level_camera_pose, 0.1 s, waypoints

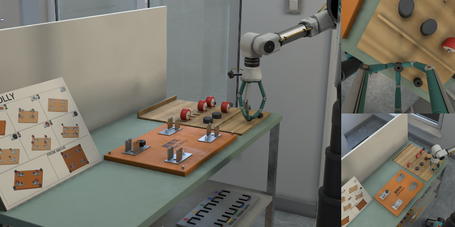R 315 600 2074, 0 100 0, 41 0 91, 23, tips 0 -17 198, 17 10 199, -15 9 199. Base. Camera 636, 0 27 96, 100 0 0
R579650768500600500541500591023t500500500i500500500m500500500 B500500500

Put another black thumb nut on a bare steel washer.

R575643765500600500519500598009t500509497i487492496m513493496
